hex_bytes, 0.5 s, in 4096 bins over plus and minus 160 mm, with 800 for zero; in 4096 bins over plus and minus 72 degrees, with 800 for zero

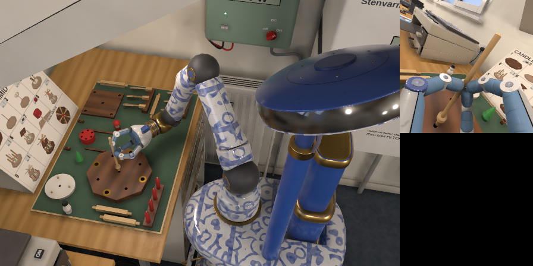R -294 1120 848, -76 0 -64, -64 1 76, 4, tips 0 -13 133, 6 5 133, -6 5 132. Base. Camera 2062, 0 77 64, 100 0 0

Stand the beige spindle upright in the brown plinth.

7D27F480A800800800FFF800800800800800800800800800800800800
